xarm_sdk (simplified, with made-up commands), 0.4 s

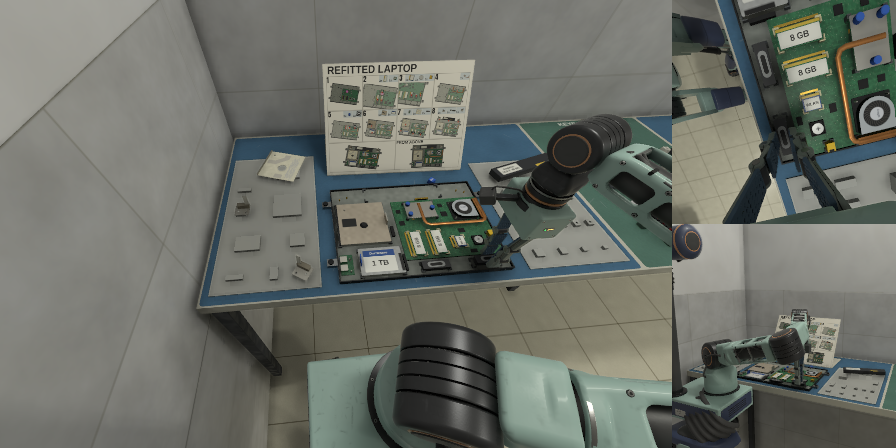R 270 -241 893, 0 0 -100, 100 -1 0, 18. Base. Head -6 52. Camera -5 127 1399, 61 -6 -79, -10 -99 0
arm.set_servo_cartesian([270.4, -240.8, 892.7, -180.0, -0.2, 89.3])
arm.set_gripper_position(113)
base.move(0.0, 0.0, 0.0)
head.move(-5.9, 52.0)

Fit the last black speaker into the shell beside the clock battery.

arm.set_servo_cartesian([271.4, -239.9, 889.8, -180.0, -0.1, 89.3])
arm.set_gripper_position(65)
